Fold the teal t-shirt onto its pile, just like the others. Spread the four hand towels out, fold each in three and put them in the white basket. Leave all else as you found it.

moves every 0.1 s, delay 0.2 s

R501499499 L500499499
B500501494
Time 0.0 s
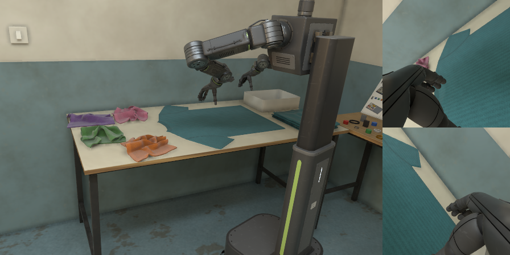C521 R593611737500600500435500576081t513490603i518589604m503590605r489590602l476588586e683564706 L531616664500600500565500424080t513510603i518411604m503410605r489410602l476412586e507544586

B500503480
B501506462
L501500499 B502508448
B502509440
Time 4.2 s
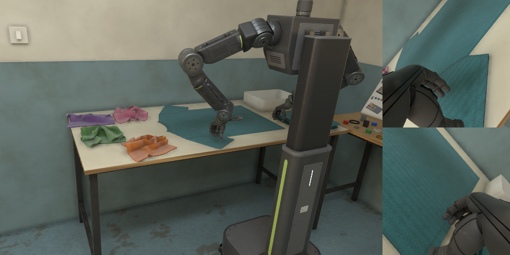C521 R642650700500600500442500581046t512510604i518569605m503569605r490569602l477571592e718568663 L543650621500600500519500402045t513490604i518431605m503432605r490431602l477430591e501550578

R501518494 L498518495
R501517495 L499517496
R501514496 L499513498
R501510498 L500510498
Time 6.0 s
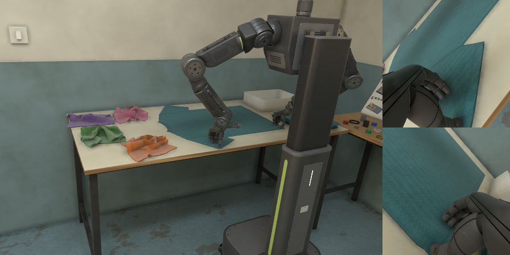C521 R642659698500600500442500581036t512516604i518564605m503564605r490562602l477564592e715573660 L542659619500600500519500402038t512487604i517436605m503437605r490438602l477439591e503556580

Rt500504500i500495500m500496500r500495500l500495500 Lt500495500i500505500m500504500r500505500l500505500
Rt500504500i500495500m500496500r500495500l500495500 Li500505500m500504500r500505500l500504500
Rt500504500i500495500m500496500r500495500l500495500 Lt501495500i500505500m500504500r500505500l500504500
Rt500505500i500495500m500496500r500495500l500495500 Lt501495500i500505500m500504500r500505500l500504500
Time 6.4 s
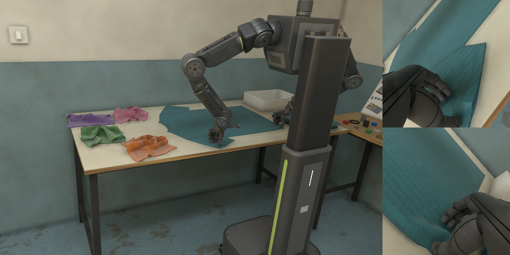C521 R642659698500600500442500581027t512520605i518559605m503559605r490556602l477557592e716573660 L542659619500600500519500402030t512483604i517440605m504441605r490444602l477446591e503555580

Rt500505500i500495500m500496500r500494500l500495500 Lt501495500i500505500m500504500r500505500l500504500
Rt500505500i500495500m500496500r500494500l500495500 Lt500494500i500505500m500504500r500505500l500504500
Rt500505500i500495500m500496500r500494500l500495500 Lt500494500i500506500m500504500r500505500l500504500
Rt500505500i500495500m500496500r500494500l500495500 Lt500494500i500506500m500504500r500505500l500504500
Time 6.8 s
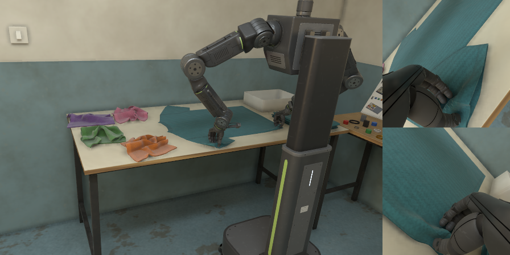C521 R642659698500600500442500581017t512524605i518554605m504555605r490550603l476551592e716573660 L542658619500600500519500402022t512480605i517444605m504445605r490450602l477451591e503555580

Rt500506500i500494500m500496501r500494499l501495500 Lt500494500i500506500m500504500r500506500l500505500
Rt500506500i500494500m500496501r500494499l501495500 Lt500494500i500506500m500504501r500506500l500505500
Rt500506500i500494500m500495500r500494499l500495500 Lt500494500i500507500m500504501r500506500l501505500
Rt500507499i500493499m500494499r500496500l500496500 Lt500494500i500507500m500505500
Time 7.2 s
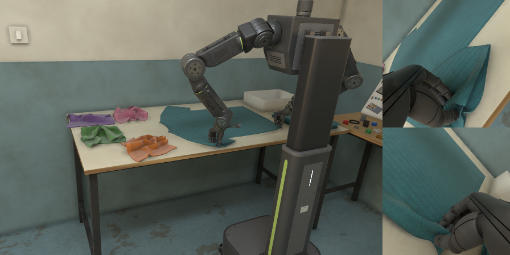C521 R642659698500600500442500581007t512529605i518548606m504550605r489543602l477545592e716573660 L542658619500600501519500402011t512473605i517450606m504449605r490457603l476456592e503555580

Rt500508499i500492498m500494499l500497500 Lt500494500m500506500
Rt500506499i500496499m500494500 Lt500493500i500501499m500506500l500501500
Rt500504499m500496500 Lt500493499i500500499m500506499
Rt501518494i498490497m500495498 Lt501495499i500503499m500502499
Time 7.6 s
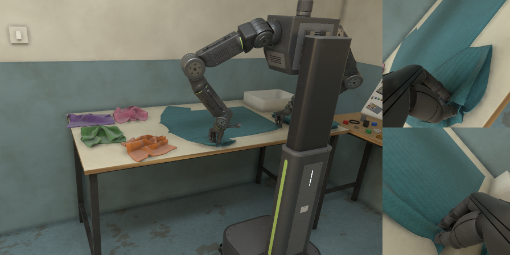C521 R642658698500600500442500581002t513531606i518544606m503546606r489539602l476540592e716573660 L542658619500600501519500402000t512468605i518456606m504455606r490462603l477460592e503555580

Rt503531487i498483493m500493496 Lt502483493i499512495m500505497
Rt505539479i497479489m501490494 Lt504472487i498518492m501508496
Lt505464480i498522489m501510495
hold
Rt504537480
R499502500 Lt506467481
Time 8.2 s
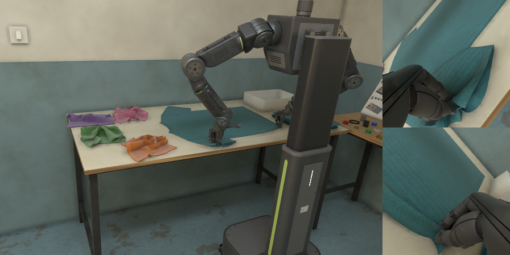C521 R643658698500600500442500581001t513532606i519545606m505546606r489538602l477540592e716573660 L542658619500600500519500402000t511465605i518457606m505456605r490462603l477460592e503555580

hold
hold
hold
hold
hold
hold
Lt506467481
hold
L500503499
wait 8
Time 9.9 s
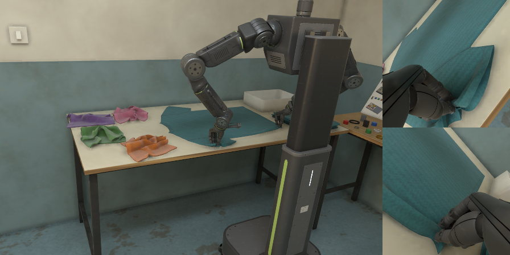C521 R642658698500600500442500581001t513532606i519545606m505546606r489538602l477540592e716573660 L542658619500600500519500402000t511465605i518457606m505456605r490462603l477460592e503555580

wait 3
R501495498 L500496498
R502489496 L502490495
R504481492 L503482492
R507476489 L505476488
R509475484i496478490 L507474484e494482488
R510476481 L509474481
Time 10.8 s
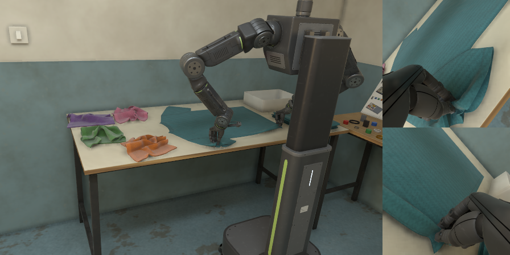C521 R643655697500600500442500581001t513533606i519545606m505547607r489538602l477540592e719570660 L543655618500600500519500402000t511464605i518457606m505456606r490462603l477460592e502552577

R511479478 L510476479
R511481477 L510478477
R511485478 L509482479
R509489482 L508487482e501492484
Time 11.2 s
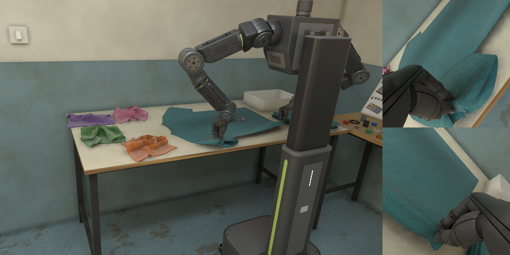C521 R646647691500600500442500581001t513532606i519544606m505547606r489538602l477540592e724564658 L546647612500600500519500402000t511464605i518457606m505456606r490462603l477460592e501547573

R506494488 L505493488
hold
L501499498
hold
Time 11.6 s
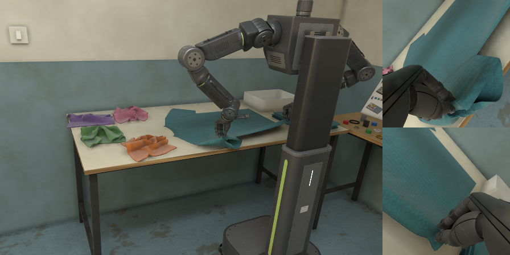C521 R649644686500600500442500581001t513532606i519544606m505547606r489538602l477540592e727561657 L548643607500600500519500402000t511464605i518457606m505456606r490462603l477460592e501545569

hold
hold
hold
R501501499
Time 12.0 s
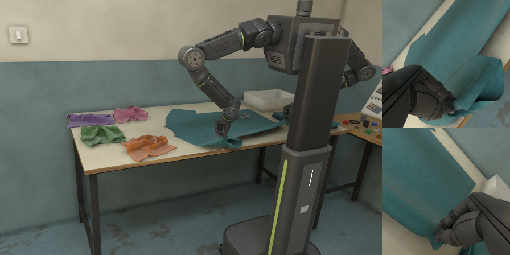C521 R649644685500600500442500581001t513532606i519544606m505547606r489538602l477540592e727561657 L548643607500600500519500402000t511464605i518457606m505456606r490462603l477460592e501545569

hold
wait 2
R500499500 L498494504
R500497501499500499500 L496488511499500499500
R499496503498501499500 L492481519498499499500
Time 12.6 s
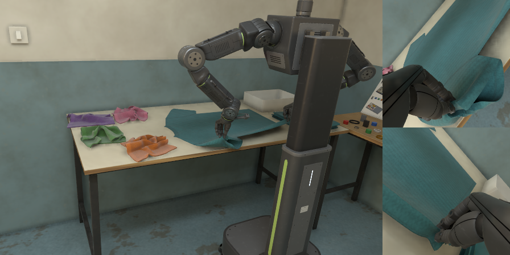C521 R649644685500600500442500581001t513532606i519544606m505547606r489538602l477540592e727561657 L548642607500600500519500402000t511464605i518457606m505456606r490462603l477460592e501545569

R499495504497501499500 L489477524497498499500
R499495505496502498500 L488476529496498499500
R499495506496502498500 L487476531496498498500
R498496506496502498500 L487478532496498498500
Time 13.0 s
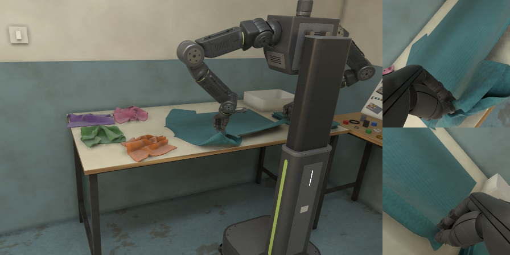C521 R649642686501600497443503582001t513532606i519544606m505547606r489538602l477540592e727560659 L545636614501600497521497402000t511464605i518457606m505456606r490462603l477460592e500539568

R498497506496501498500 L487480533496497498500
R498498507496501498500 L486483534496497498500
R498498508495502498500 L486485534495497498500
R498499508495502497500 L485487536495496498500
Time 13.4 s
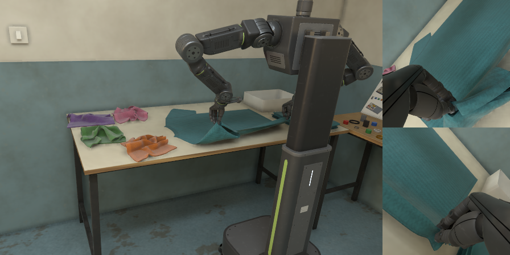C521 R648641688504600492444508583001t513532606i519544606m505547606r489538602l477540592e726561661 L540629624504600492523492403000t511464605i518457606m505455606r490462603l477460592e499535568

R497500509494502497500 L485488537494496498500
R496500509494502497500e492502513 L485489538494496498500
R496500510494502497500 L486491538494496498500
R496500510494502497500 L485495537494496498500e495501529
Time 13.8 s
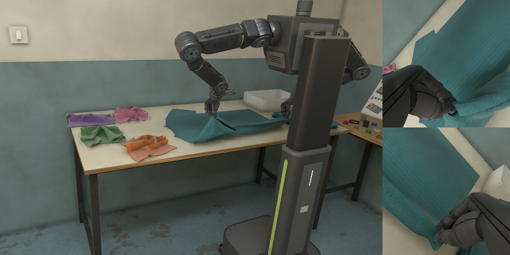C521 R647641691507599486447515583001t513532606i519544606m505547606r489538602l477540592e724561664 L535625636507599486527485405000t511464604i518457606m505455606r490462603l477460592e497535573

R496501509494502497500 L486499537494497498500
R496502510494502497500 L486503537494497498500
R496503510494502496500 L486507537493497498500
R496505510494502496500 L486512537493497498500
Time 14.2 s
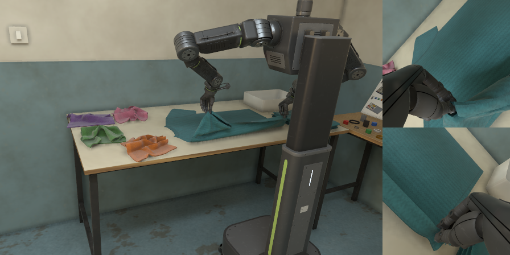C521 R646642694510597479449523583001t513532606i519544606m505547606r489538602l477540592e721563668 L530625648510597479530477407000t511464604i518457606m505455606r490462603l477460592e496536583

R496507510494502496500 L486515537493497498500
R496508510494502497500 L486518535494496498500
R496508509495503497500 L487519533495496499500
R497508509495503497500 L488520531495497499500e508510538
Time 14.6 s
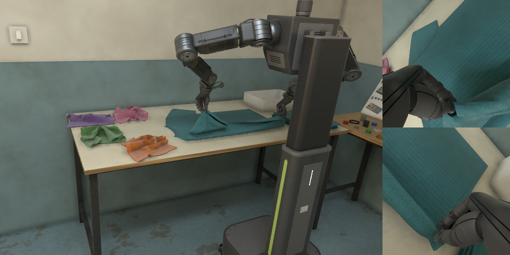C521 R644644698514595472452531582001t513532606i519544606m505547606r489538602l477540592e717566671 L525629660514595472533469411000t511464604i518457606m505455606r490462603l477460592e496539595

R497508508496503497500 L489521530495497499500
R497508508496502497500 L489524528495497500500
R497509508496502497500 L490527527496496500500
R497510508497502497500 L491530525496497500500
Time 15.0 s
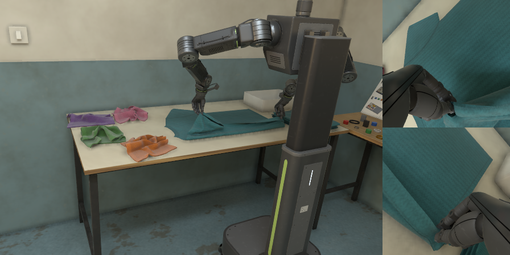C521 R643647700516593467456537582000t513532606i519544606m505547606r489538602l477540592e713568672 L521637670516593467535463414000t511464604i518457606m505455606r490462603l477460592e499543607

R497511507497502497500 L491531523497497500500
R497510505498502498500 L493528519497497500500
R498508504 L495523514
R499505502499501499500 L497514508
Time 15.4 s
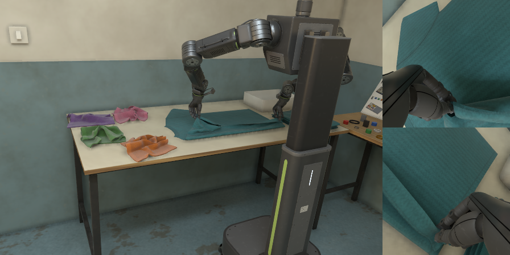C521 R642650703518591463459541582000t513532606i519544606m505547606r489538602l477540592e709571674 L518646678518591463538459417000t511464604i518457606m505455606r490462603l477460592e505549617

hold
hold
hold
hold
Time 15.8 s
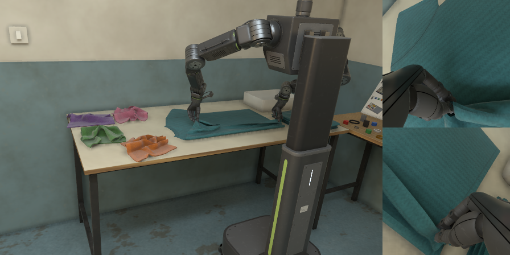C521 R642652704519591462460542582000t513532606i519544606m505547606r489538602l477540592e707572674 L517650680519591462539458418000t511464604i518457606m505455606r490462603l477460592e507552620

hold
hold
R500499499 L501499499499500500500
hold
hold
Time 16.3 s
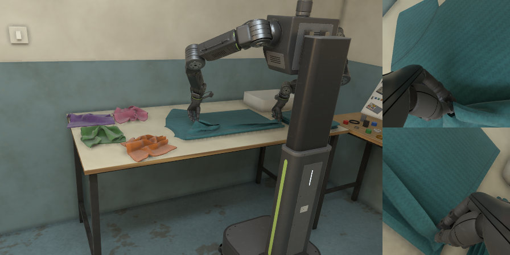C521 R642652704519591462460542582000t513532606i519544606m505547606r489538602l477540592e707572674 L517650680518591462539458418000t511464604i518457606m505455606r490462603l477460592e507552620

R501499499
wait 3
R500501499 L499502501
R500503499 L498505504
R500505499 L497507506
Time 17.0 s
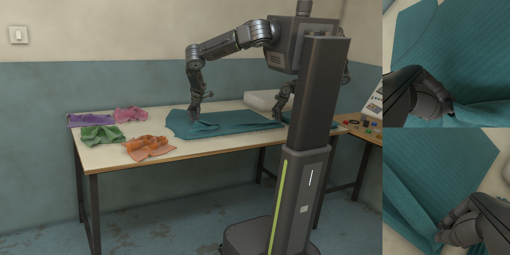C521 R642651704519591462460542582000t513532606i519544606m505547606r489538602l477540592e707572674 L517650680518591462539457418000t511464604i518457606m505455606r490462603l477460592e507552621

R500505500 L497507507
L497505505
R500502499
hold
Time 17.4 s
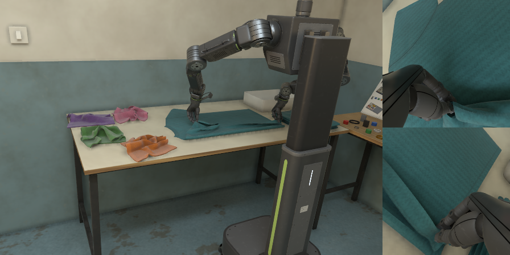C521 R642653704519591462460542582000t513532606i519544606m505547606r489538602l477540592e707573674 L516653682519590462539457418000t511464604i518457606m505455606r490462603l477460592e509554623

hold
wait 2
Rt504533483i497482492m499490495r500502500l500502500 Lt506472485i498518492m499509495r500498500l499498500
Rt501516492i498495497m499500497r500506500l498509501 Lt503489494i499504498m499499498r499491501l498491501
R500499500t500494498i499511499m499510499r498518501l499517501 L500500500t502510500i500488500m499487500r499483501l499483501
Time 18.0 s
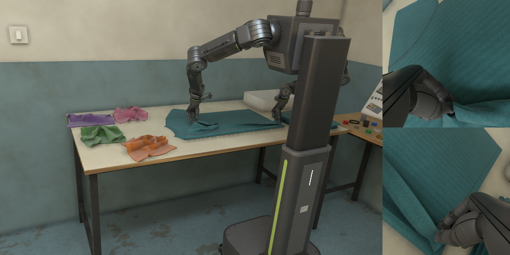C521 R642653703519591462460542582000t513532606i519544606m505547606r489538602l477540592e707573674 L516653682519591462539457418000t511464604i518457606m505455606r490462603l477460592e510554623

Rt500486499i500516499m499513499r499520500l499519500 Lt502518500i500483500m500484500r499480500l500482500
Rt500483500i500516499m499513500r500515500l501514499 Lt503521501i500482499m500487500r501485500
Rt500488500i500510500m500507500r501508499 Lt501512500i500490499m500494499r501493499l501493499
Rt500496500i500503500m500502500l501503499 Lt500504500i500497500l501496500
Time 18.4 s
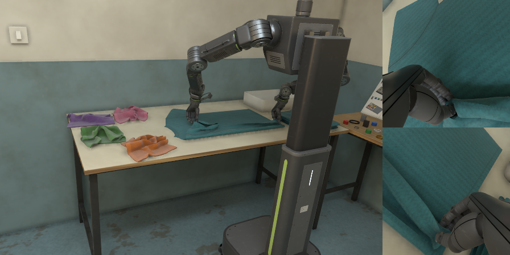C521 R641653704519591462460542582019t513525604i518556605m503557605r488556603l475558593e707573674 L516653683518591462539457418019t512475604i518445606m503442606r488443603l476443592e510554623

hold
Ri500499500l501501500 Lt500499500
R500500500
R500500501 L500500500
L500500501
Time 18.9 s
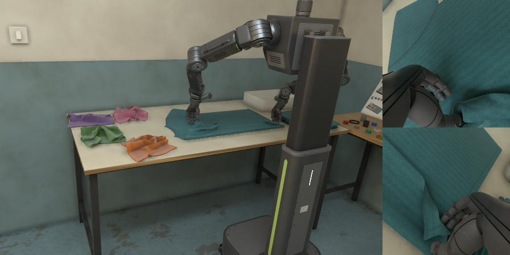C521 R641653704519591462460542582031t513518604i518561605m503561605r489561602l477563592e707573674 L516653683518591462539457418030t513482604i518439605m504439605r489439602l477437592e510554623

R500500501 L500500501
hold
R500500500
hold
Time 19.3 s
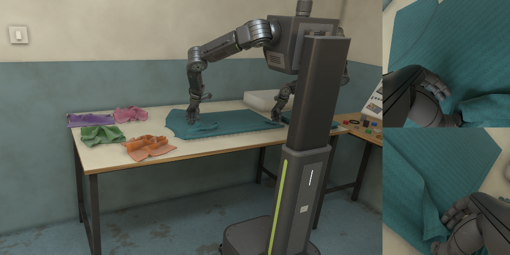C521 R641653704519591462460542582031t513518604i518561605m503561605r489561602l477563592e706573674 L516653683519590462539457418030t513482604i518439606m504439605r489439602l477437592e510554624

hold
R498500503504500502500 L498499503504500502500
R496500507507500503500 L496499506507500503500e500498500
R494499511511500505500 L495499510512500505500m500501500e499499499
R493499514514500506500 L494499513514500506500
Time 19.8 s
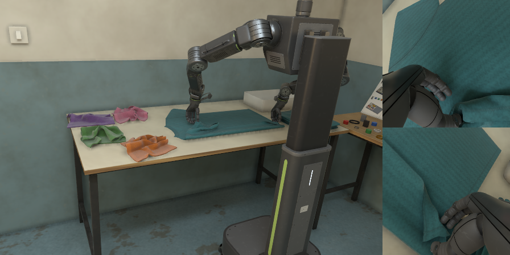C521 R641654706517592465460539583031t513518604i518561605m503561605r489561602l477563592e706573673 L515653684517592464540461417030t513482604i518439606m504439605r489439602l477437592e510554624

R493499516515500507500 L493499516515500507500
R492499518515500507500 L493498517514500507500
R492498518514500507500 L492497518514500506500
R492498518513500506500 L492497519513500506500
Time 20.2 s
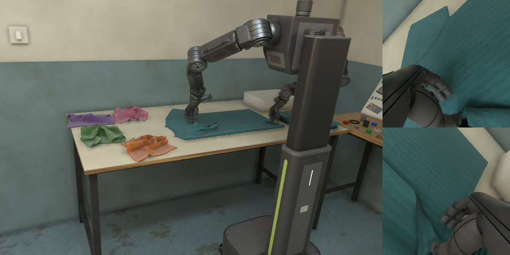C521 R638654711510597479457523587031t513518604i518561605m503561605r489561602l477563592e707574671 L512653689510597479542476412029t513482604i518439606m504440605r489439602l477437592e510555623

R492497518511500505500 L491496518512500505500
R491494519510500505500 L491494518510500505500
R491489518508500504500 L492489516509500504500
R491482518507501503500 L493482515507500503500
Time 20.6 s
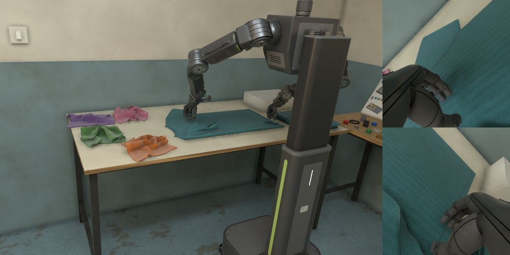C521 R635653718504600492456509590031t513518604i518561605m503561605r489561602l477563592e705576670 L509652696504600492543491410029t513482604i518439606m504440605r489439602l477437592e511557622

R491471518505501502500 L493472514506500502500
R492462518504500502500 L494464513504500502500
R493461515e505487515 L495463510e488480500
R495466512502500501500 L497467508e490482501
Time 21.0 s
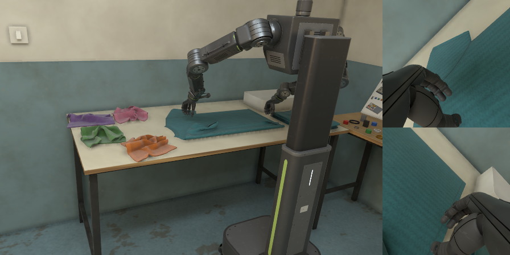C521 R632645724501600498457502590031t513518604i518561605m503561605r489561602l477563592e705575672 L507645701501600499543498410029t513482604i518439606m504440605r489439602l477437592e509555621

R497477507 L498478504e493486501
Le497493501
hold
R500498500
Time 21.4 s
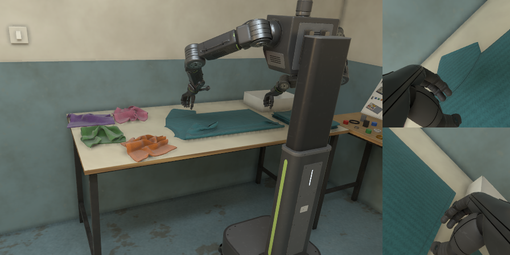C521 R630637727500600500457500590031t513518604i518561605m503561605r489561602l477563592e706572675 L506637704500600500543500410029t513482604i518439606m504440605r489439602l477437592e507550621

hold
R500499499
R501500495t500506500i500495500m500495500r500495500l500495500 L504499494501500500500t500495500i500506500m500505500r500506500l500505500
R503500489500501500500t500511500i500489500m500489500r500489500l500489500 L512500486501501500500t500489500i500512500m500510500r500512500l500510500
R505501481500503500500t500512500i500488500m500488500r500488500l500488500 L521501475501502500500t500489500i500512499m500511500l500511500
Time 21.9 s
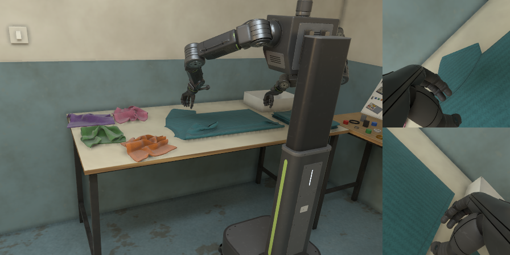C521 R630636728500600500457500590030t513518604i518561605m503561605r489561602l477563592e707572675 L506636704500600499543499410029t513482604i518440606m504440605r489440602l477438592e506550620

R507503474500505500500t500504499i500498500m500499500r501495500l500495500 L529503466500503500500t500496500i500507499m500504500l501506499
R508506468500506500500t501515495i499493497m500497498r501496500l500497500 L533505460500504500500t500496500i500503500m500504500l501504499e493504474
R509508466500507500500t500502500i500497500m500497500 L534507458500504500500t500498499i500501500m500501500l500502500e494505475
R510510465500507500500t501507498i500494499m500496499r500498500l500498500 L534509459500504500500t501490496i500505498m500503499e496506476
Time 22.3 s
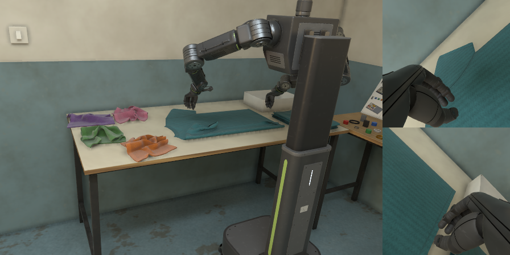C521 R632637722500600500460500592010t513529604i518551605m503552605r489550602l477552592e709573671 L512637696500600500541500409009t513472604i518452605m504450605r489451602l477449592e504552613

R510511466500508500500t502513494i500491497m500495498 L533511460500504500500t500499500i500501500m499500500e498508478
R511513464500508500500t500497501i500501500m500501500 L532513461500505499500t500494498i500504499m500502499
R512516462500509500500t499497501i500501500m500501501 L531516460500505499500t501489496i499506498m500503499
R513520461500509500500t499493503i500502501m500501502 L530520460500505499500t500503502i500498501m500500501
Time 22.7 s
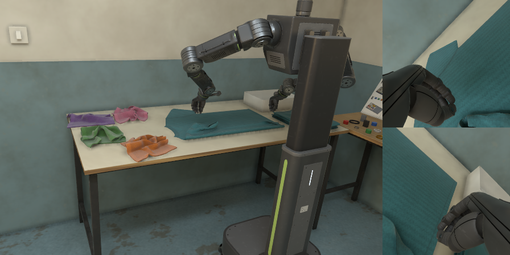C521 R635640711500600500468500595000t513538601i518545604m503547603r490548602l477550592e712574664 L523640683500600500537500407001t513467603i518454605m503452605r490451602l477450592e503554605

R513523462500510500500t500502500i500499500m500500501 L528523462500504500500t500503501i500499500m500499500
R511524468500508500500t501510496i500495498m500498499e500508477 L523524469500503500500t500502501m500499500
R508523477500506500500t500498501i500501501m500499500e498507484 L517523478t500503501i500498500m500500501
R505522486m500500501 L510521487m500500501
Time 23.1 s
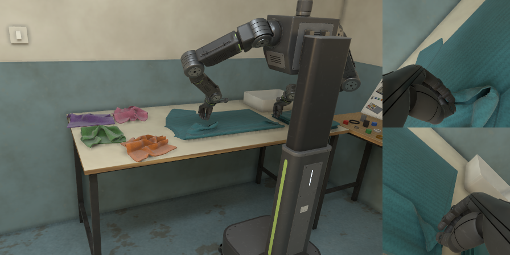C521 R639647699500600500478500597001t513534603i518546605m503548605r490548602l477550592e713577654 L533647671500600500532500405001t513467603i518454605m503452605r490451602l477450592e505559599

R503520492i500502501m500501501 L506519493i500498501
R501517495 L503516497500501500500
R500513497 L502513498e505505505
R501509498 L500509498
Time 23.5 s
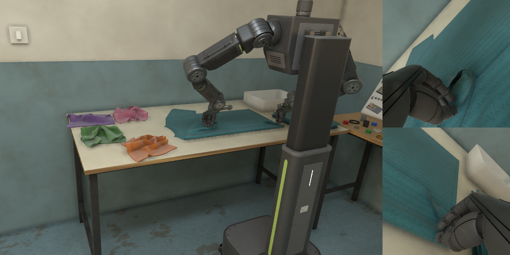C521 R641654694500600500481500598004t512531604i518548606m503548606r490548602l477550592e712579651 L536654667500600500531500405004t513469604i518452605m503452605r490451602l477450592e507563598

hold
hold
L501500500
hold
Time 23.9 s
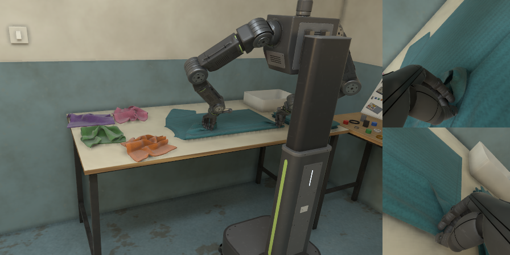C521 R641657694500600500481500598004t512531605i518548605m503548605r490548602l477550592e711580651 L536657666500600500530500405004t513469604i518452605m503452605r490451602l477450592e508563599

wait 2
R501500504 L499499504
R501500508 L498499509
R502501514 L496500516
R502501517 L495500520
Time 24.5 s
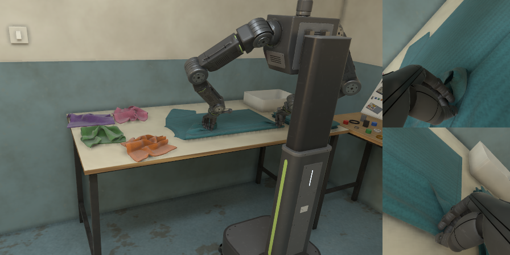C521 R641657695500600500481500598004t512531605i518548605m503548605r490548602l477550592e711580651 L536657668500600500530500405004t513469604i518452605m503452605r490451602l477450592e508564600

R502501520 L494500523
R501500521 L494500524
R501500521 L494499524
R500499521 L494500523
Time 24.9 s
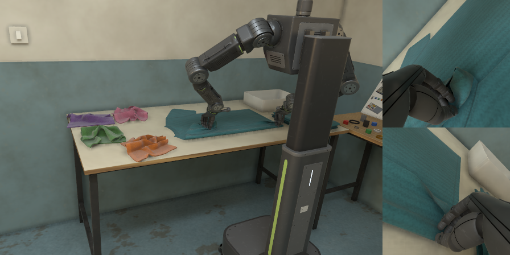C521 R641657701500600500481500598005t513531605i518548605m503548605r490548602l477550592e710580654 L534657675500600500530500405004t513469604i518452605m503452605r490451602l477450592e509564605

R499499520 L493499523
R499500520 L493499523
R498500520 L493499522e505498519
R498500521 L493499522e505498520
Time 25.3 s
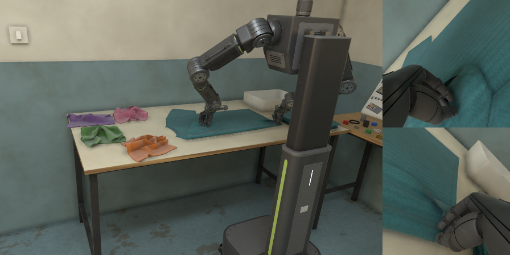C521 R641657708500600500481500598005t513531605i518548605m503548605r490548602l477550592e708580657 L532657682500600500530500405004t513469604i518452605m503452605r490451602l477450592e511564610

R496499521 L492499522
R496499520 L492499522
R495499520 L491499521
R494499520 L491499521
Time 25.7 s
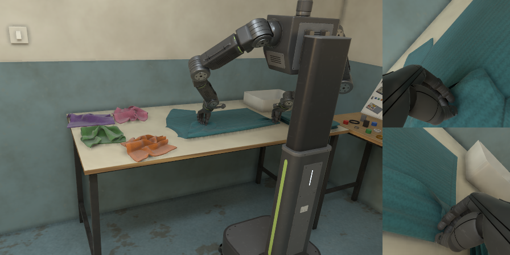C521 R640658715500600500481500598005t513531605i518548605m503548605r490548602l477550592e705580661 L529657690500600500530500405004t513469604i518452605m503453605r490451602l477450592e513564616

R494497520 L491497521
R493493520e491498515 L491493521
R492483519e495495517 L490483521
R492473519 L491474519
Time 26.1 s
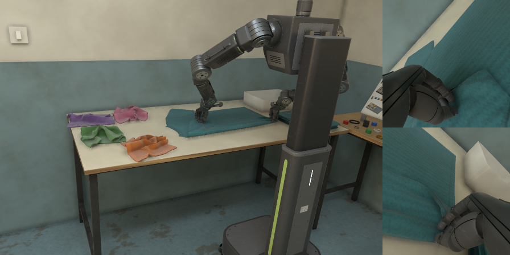C521 R638657721500600500481500598005t513531605i518548605m503548605r490548602l477550592e702581665 L526656697500600500530500405004t513469604i518453605m503453605r490451602l477450592e515563621

R493469517 L492471516
R494472513 L494474512
R497482507 L497482507
hold
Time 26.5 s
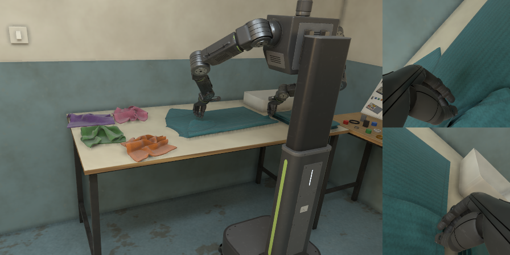C521 R635649727500600500481500598005t513531605i518548605m503548605r490548602l477550592e702578670 L523649703500600500530500405004t513469604i518452605m503453605r490451602l477450592e512558624

hold
hold
R500499499
hold
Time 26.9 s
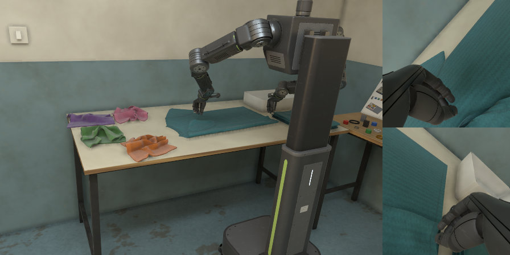C521 R635646728500600500481500598005t513531605i518548605m503548605r490548602l477550592e702578670 L523646704500600500530500405004t513469604i518452605m503453605r490451602l477450592e512556624

R497499498500497500500 L500500492500498500500
R492500497500492500500 L501500481500496500500e493500489
R486501496500487500500 L502501467500493500500e489501478
R481502494500483500500 L503503455500491500500
R478504492500483500500 L505504449500491500500
R477505490500485500500 L507506448500492500500
